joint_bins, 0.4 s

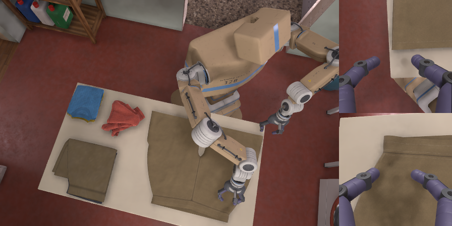R joints 119 17 -129 71 -66 -3 -84, 611 -340 89, 48 -33 -81, -67 -74 -10, 45, tips 0 -31 145, 0 30 146. L joints 127 3 -111 102 -54 13 -117, 408 19 85, 23 -20 -95, -64 -77 1, 45, tips 0 31 146, 0 -30 147. Torso joints 391. Base. Camera 391 -554 1263, -24 13 -96, 44 90 0

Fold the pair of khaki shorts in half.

107 151 149 98 148 115 32 92 128 128 128 128 128 128 123 110 129 115 133 123 122 91 128 128 128 128 128 128 128 128 128 128
